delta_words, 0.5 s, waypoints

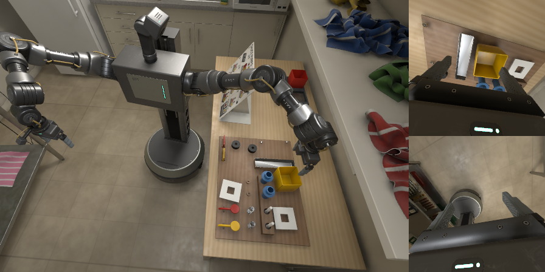R -650 795 475, 0 100 0, -97 0 23, 110. L 429 783 386, 0 100 0, -4 0 -100, 110. Base. Camera 949, 2 84 55, 100 -2 0

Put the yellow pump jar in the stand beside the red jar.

R right 0 tipaway 0 L left 29 down 25 near 49 ccw 3 B500500500
